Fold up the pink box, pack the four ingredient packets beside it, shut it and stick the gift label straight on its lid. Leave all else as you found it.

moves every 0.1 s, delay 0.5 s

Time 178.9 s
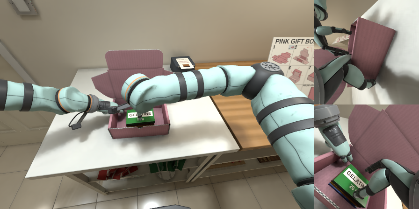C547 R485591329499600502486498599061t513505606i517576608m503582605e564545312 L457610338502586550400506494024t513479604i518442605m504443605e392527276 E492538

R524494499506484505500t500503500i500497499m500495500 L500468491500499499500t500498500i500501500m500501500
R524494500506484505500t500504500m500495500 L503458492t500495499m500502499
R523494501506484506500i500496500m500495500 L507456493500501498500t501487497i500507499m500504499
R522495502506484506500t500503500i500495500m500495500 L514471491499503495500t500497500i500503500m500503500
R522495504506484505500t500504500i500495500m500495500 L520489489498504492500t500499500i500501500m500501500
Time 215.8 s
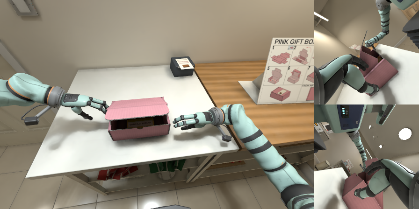C547 R521596313418557499445420474053t513507605i518572605m504573605e604605261 L447593321539592506409539486054t513494605i518428606m504428605e377532260 E492538

R464464500498502488500
R453479500498501491500i500501500m500501500
R448492499499501494500t500499500 Li500501500
R446499498499501495500t500499500 Lm500503502
R445502498499500496500i500501500 Li500502500
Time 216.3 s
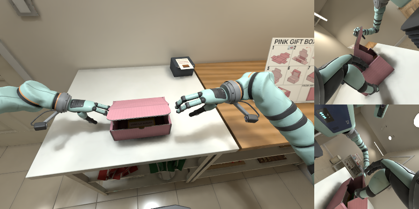C547 R519567310438579499423440477053t513507605i518572605m504573605e613576280 L449598320540592506409540487055t513494605i518427606m503426604e377535262 E492538

R446505497499500496500 Lm500504502
R456512496499500497500
R469517495500501498500
R485512496 Lm499505502
R496504498
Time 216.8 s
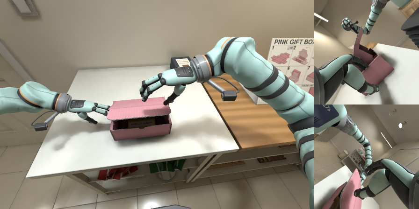C547 R493560310452588497414453480055t513506605i518573605m504574605e593565301 L449598320541591506410541487055t513494605i518427605m504426604e377535262 E492538

Lm499506502
Lm500506501
hold
Li500499500m500506501
R501499500
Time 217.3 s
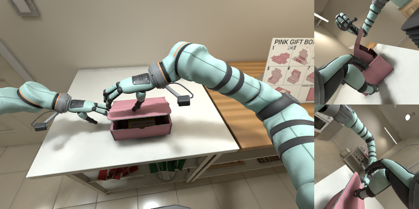C547 R476566308456590497412456481056t513505605i518574605m504574605e582565307 L449598320541591506410541487055t513494605i518428605m504426605e377535261 E492538

R502499501
Lm500507501
R501499500
hold
Lm500507500
R503508495500497500500 L501506499
R506524488501493500500 L501508499
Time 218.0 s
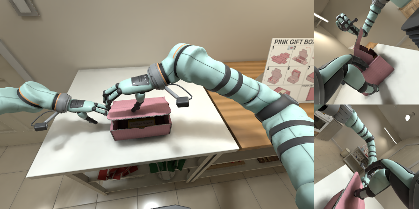C547 R476567308456590497412456481056t513505605i518574605m504574605e581565307 L449598320541591506410541487054t513494605i518428606m503426605e377535262 E492538

R507535484502491500500
R505540484502490500500t500499500 Lm500509501
R503539487502490499500 Li500501500
R502535492502492499500
R502530496501494500500 Lm500510501
R502525497t501499500
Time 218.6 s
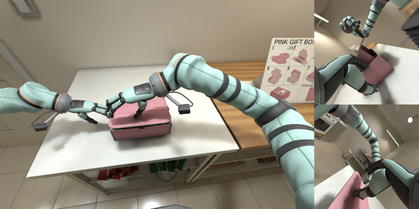C547 R478576304456590495414457473055t512505605i518574605m504574605e583572304 L449598320541591507410542487055t513494605i518427605m503426605e377536262 E492538

R501522495500497499500
R501523492500494499500t502497500 Lm501511501
R501525493500495499500t501495500
R501527497t499494500
R501521499500499500500t498493500
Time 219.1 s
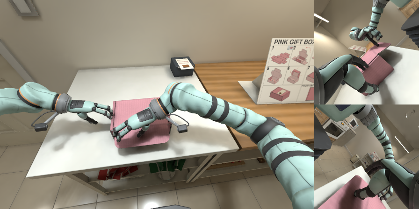C547 R479594300458590491418458461055t512506604i518574605m504574605e583585299 L449598320541591507410542487055t513494605i518427605m503426605e377536262 E492538

R501509501t496493499
Lm501512501
Rt496495499
Rt495495499
R500494503
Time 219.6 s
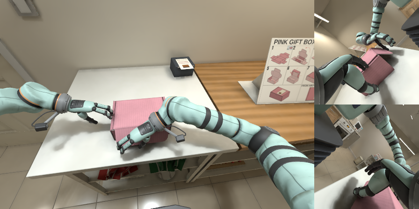C547 R479607296459591489420459456055t516506605i518574605m504574605e582591295 L449598321541591507410542487054t513494605i518428605m503426605e377536262 E492538

R500484505t495495499 Lm501513500
R500476508t495496499
R499474510t494497499 Lm500513500
R499475513 L501508499
R498476515t493498500
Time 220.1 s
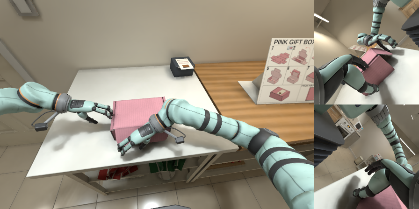C547 R479607297460591489420459456057t515504604i518574605m504574605e582591296 L449598321541591507410542487054t513494605i518428605m504426606e377536262 E492538

R499482513
R500490508t494499500 Lm501513500
Rt495500500
Rt496501499 Lm501514500
R500498501
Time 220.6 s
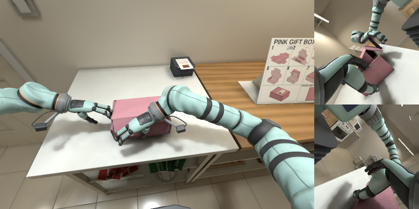C547 R478595302460591489420459456058t513503604i518574605m504574605e581584301 L449598321541591507410542487054t513494605i518428605m503427605e377536262 E492538

Rt497502499 Lm501514499
R499496506500504501500t498501500
R498491515499511501500t498501500
R497489517499516501500 Lm500513500
R498492512500518502500t498500500
R499495506500518502500t498499500
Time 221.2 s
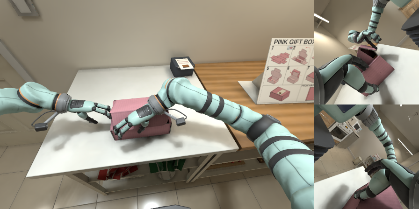C547 R478593303459591489420459456058t511503604i518574605m504574605e580582302 L449598321541591507410542487054t513494605i518428605m504427605e377536262 E492538

R500497503500518502500
R500499501500517502500t499498500
R500500500500517502500
R499501499500518502500t502499500
R498504499500518501500t502500500m498498500
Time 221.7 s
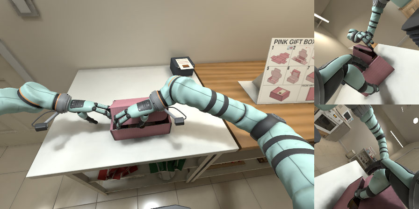C547 R477590309456590499413457477055t512506604i518574605m504574605e584580301 L449598321541591507410542487054t513494605i518428605m503427605e377536262 E492538

R498508499500514501500 Lm501513500
R499513498500507501500
R501517497m498498500
R501518498m498498500
R501514499m498498500
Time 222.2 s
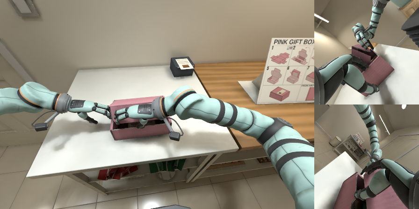C547 R476590310455588514412454507058t511504604i518574605m505575605e586585298 L449598321541591507410542487054t513494605i518428605m503427605e377536262 E492538

hold
R500502501
hold
Rm498499500
hold
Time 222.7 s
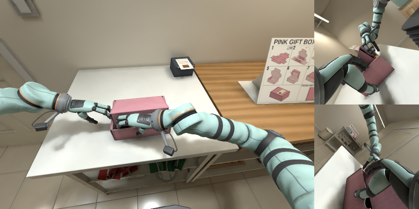C547 R476598308455588518413453515057t512505604i518574605m504574605e586593293 L449598321541591507410542487054t513494605i518428605m503427605e377536262 E492538

R501500498
R502500493
R503500489
R503499487
R502499489m500501500
Rm501501500
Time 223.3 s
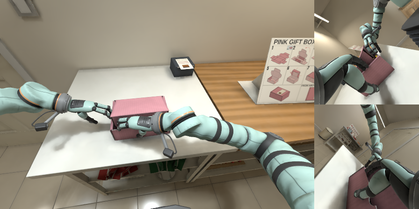C547 R476599308455588518413453515056t512505604i518574605m503573605e586593292 L449598321541591507410542487054t513494605i518428605m503427605e377536262 E492538

hold
Rm501501500
hold
hold
hold
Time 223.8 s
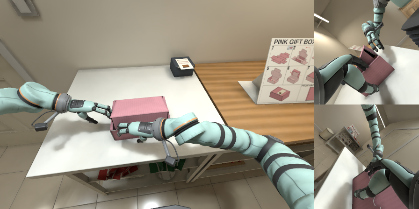C547 R477599302455588518413453515056t512505604i518574605m502573605e586595290 L449598321541591507410542487054t513494605i518428605m504428605e377536262 E492538

R499500499
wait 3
R521500502504496495500t500501500i500499500m500499500 L500498499
R542500504509491490500t500502500i500498500m500498500 L499487499499500503500i500499500m500512501
R547499503511489489500t501507500i500495500e545459496 L503466498500499502500m500497500
R544499502511489489500t500502500i500498500m500498500e538460492 L509452494501499501500m499490500
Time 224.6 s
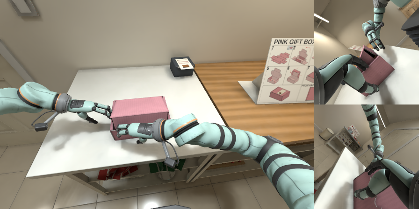C547 R477599302456588518413453515056t512505604i518574605m503574605e586595290 L449598321541591507410542487054t513494605i518428605m504427605e377536262 E492538

R541499503511489489500t500506500i500496500m500498500e533460491 L524456492504499499500t500503500i500497500m500487500
R538498505511489489500t500499500i500499500m500498500e528461490 L538467492506500498500t500501500i500499500m500493500
R534499507511489488500t500499500 L546477497506500498500t500504500i500496500m500493500
R532499508511490488500t500499500m500498500 L550484503505500498500t500502500i500498500m500497500
R531498508511490489500 L551493507504501499500t500504500i500496500m500495500
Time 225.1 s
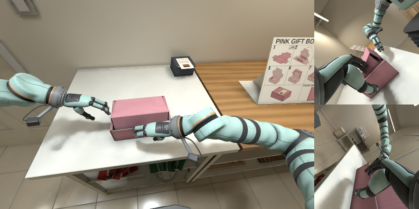C548 R496599303466591526406466496050t513509605i518570605m503572605e604579287 L451585319539592507409540486051t513494605i518427605m504434606e377528257 E492538

R528497508512490489500t500502500i500499500m500498500 L552498510504500500500i500498500
R526497509512490489500t500507500i500495500 L550503509503500500500t500503500i500497500m500497500
R524497510512490489500t500502500i500498500m500498500 L545509506503500499500
R522497511512491489500t500506500i500496500m500497500 L528517499
R519497513512491489500t501512498i500492499m500494499 L510523492t500501500
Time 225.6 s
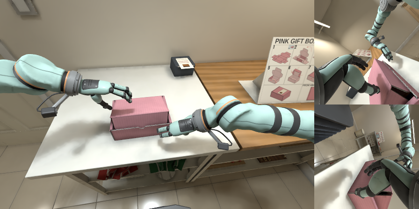C547 R515599308479589540405490472048t513509605i518569605m503570605e617560281 L475574319541590516410543490061t513497605i518423606m504424606e385522266 E492538

R517497514512491489500t500501500i500499500m500499500 L501524491
R516497515513491488500m500499500 L499522493
R514496516513492489500 L500520495
R514496518513492489500t500498500i500501500m500499500 L500517496
R513497520513492489500 L500510497t501501500
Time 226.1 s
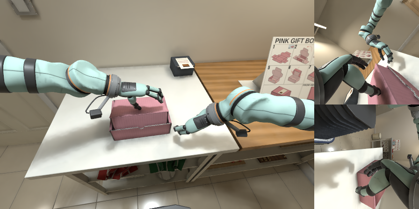C548 R528597315487581557412517455037t513516604i518564605m503566605e620551276 L494581321541589519410543492067t512500605i518421606m504421606e396525278 E492538

R511497521514492489500t500502500i500498500m500498500 L499501499500500501500t501500500i500502500m500501500
R509497523514493489500t500507499i500496500 L495488501499499502500t502495500i500503500m500502499
R508497524513493488500t500502500i500498500 L490475503499499503500t502487500i500509500m500505499
R507497526513493488500t500506500i500497500m500498500 L484477504498499505500t502475498i499515500m500509499
R506498527514493489500t501513497i499492498m500495499 L480487505497498508500t502473496i499518499m500511499
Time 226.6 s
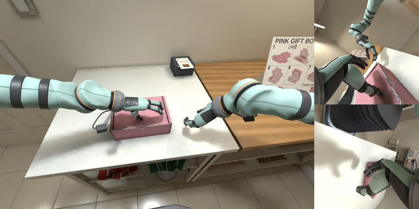C547 R537596326492567573427546450037t513515604i518565605m503565605e621549276 L494590319541589520410544492066t511499605i518421606m504421606e396532280 E492538

R505498529514493489500t500501500i500499500m501500500 L479493505497498509500t500505500i500499500m500501501
R505498531514494488500t501506499i500495500m500497500 L479495505497498509500t499513501i501495500m500501501
R504499534514494488500t499493502i500503501m500499501 L479495506497498509500
R504500536513494488500t500496501i500500501 L479494506497498509500t499505500i500501500m500503500
R503500538513495488500i500501500m500498500 L479494506497498509500i500502500
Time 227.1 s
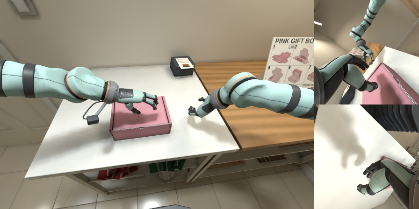C547 R541594341493548587447572455026t513522604i518560605m503562605e618551279 L488583321533593517407535489034t514478604i517435606m504430604e396519276 E492538

R503500540514495488500t500499500i500499500m500498500 L479495505497498509500t500496500m500503500
R502501543514494488500t500501500 L479495505497498509500i500501500m500501500
R502502545514494488500t500502500i500498500m500498500 L479495505497498509500t501488498i500507499m500504499
R502503547513495487500t500507498i500496499m500498499 L479495505497498509500t500497500i500505500m500505500
R501504549512495488500t500502500i500499500m500498500 L480495505497498508500t500493499i500505499m500503499
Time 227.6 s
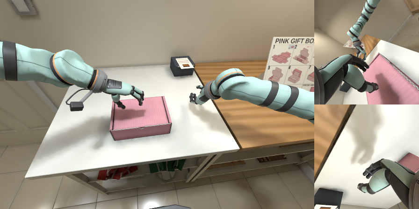C548 R544594361490528596470591470026t513521604i518559606m503559605e613557286 L475581325517598513403519484046t513490605i518432606m504432605e399508272 E492538

R498504551510496491500t500506498i500496499m500498499 L487496502498499505500t501484496i500512498m500507499
R495504547506498495500t501512497i500492498m500496499 L496498500t500499500i500502500m500501500
R496501528503500498500t500498500i500501500m500501500 L500499499500500501500t500505501i500498501
R498499508t500495502i500503501m500501501 Lt499510502i500494501
hold
